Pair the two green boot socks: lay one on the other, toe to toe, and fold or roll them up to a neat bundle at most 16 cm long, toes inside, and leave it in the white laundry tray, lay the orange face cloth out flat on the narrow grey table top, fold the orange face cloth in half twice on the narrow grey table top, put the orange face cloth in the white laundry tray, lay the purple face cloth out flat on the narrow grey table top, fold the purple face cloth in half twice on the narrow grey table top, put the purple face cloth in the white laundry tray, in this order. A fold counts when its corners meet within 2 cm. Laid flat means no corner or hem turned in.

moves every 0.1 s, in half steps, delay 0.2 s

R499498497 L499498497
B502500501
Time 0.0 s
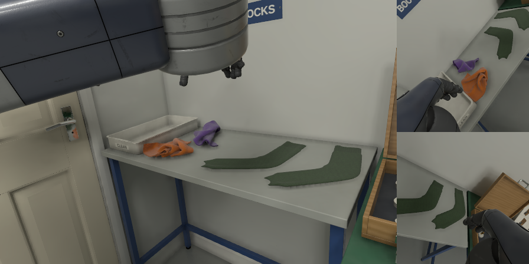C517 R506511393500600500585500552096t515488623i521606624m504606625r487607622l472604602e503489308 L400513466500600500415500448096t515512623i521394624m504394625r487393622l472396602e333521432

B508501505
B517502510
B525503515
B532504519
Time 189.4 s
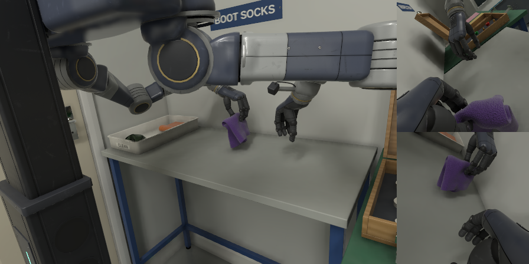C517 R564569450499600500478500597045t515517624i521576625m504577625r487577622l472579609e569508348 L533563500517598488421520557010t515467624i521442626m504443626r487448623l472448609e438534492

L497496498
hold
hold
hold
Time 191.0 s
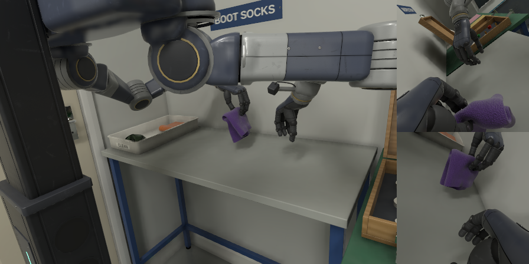C517 R564569450499600500478500597045t515517624i521576625m504577625r487577622l472579609e569508348 L534559500517598488421521557010t515467624i521442626m504443626r487448623l472448609e438531494

L448486536499472497500
L428482549499462497500
L419480555501456496500
L417480558501452496500i499514495r501503499e411524494
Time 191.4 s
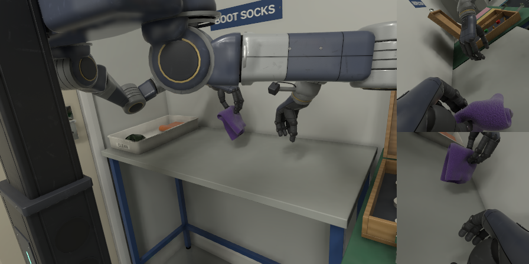C517 R564569450499600500478500597045t515517624i521576625m504577625r487577622l472579609e569508348 L527557505519598490414521546010t514467624i521442626m504443626r487448623l472448609e431533494

L417480558499452497500e416518490
L418480556499452497500l500501500e426518485
L418480556499452497500t505477492m500509496e434518481
L417480558502454497500i498514495e439514480
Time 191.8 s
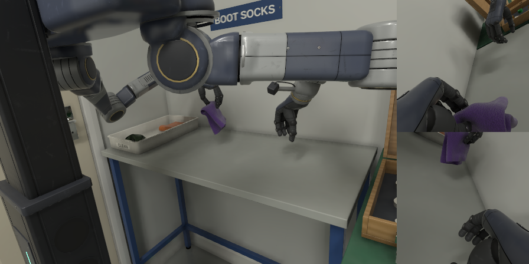C517 R564569450499600500478500597045t515517624i521576625m504577625r487577622l472579609e569508348 L508553519524597499404524512010t512467624i522443626m504442626r487447623l472448609e411539493

L416484560502456497500r501506497e446514477
L415490561501460498500e452510478
L412494562499464497500e458508480
L411496564499466497500e464508479
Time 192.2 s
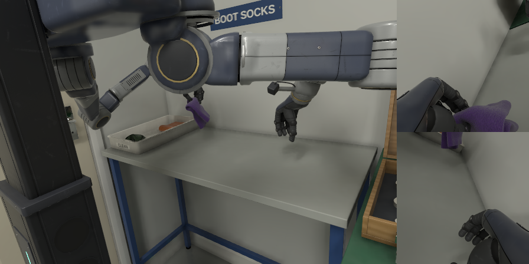C517 R564569450499600500478500597045t515517624i521576625m504577625r487577622l472579609e569508348 L490549533526596508406527478009t509467624i521444626m504442626r487447623l472449609e397543488

L410498565501466498500t508476492e467506481
L411500564501464498500i499513495e470504483
L411500564501464498500e475502484
L411498564501466498500l500501500e479498489
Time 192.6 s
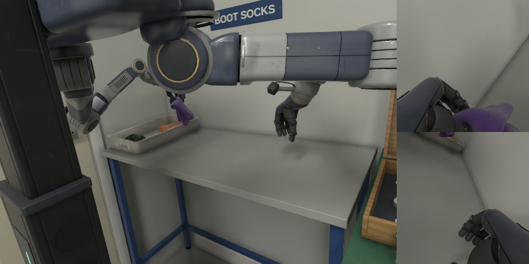C517 R564569450499600500478500597045t515517624i521576625m504577625r487577622l472579609e569508348 L470549547525596515416529454009t508468624i521445626m504442626r487447623l472449609e388545483

L412500562501466498500e482498491
L417508558501466498500e486502489
L426522552501468498500e492508487
L448542536501480498500e496516483
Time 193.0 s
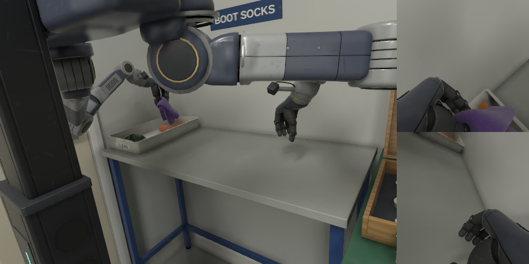C517 R564569450500600500478500597045t515517624i521576625m504577625r487577622l472579609e569508348 L450549562521595521431530434009t508468624i522445626m504442626r487447623l472450609e382545480

L467558517i498512495m501510496
L479566499500498500500
L484568485
L485562471
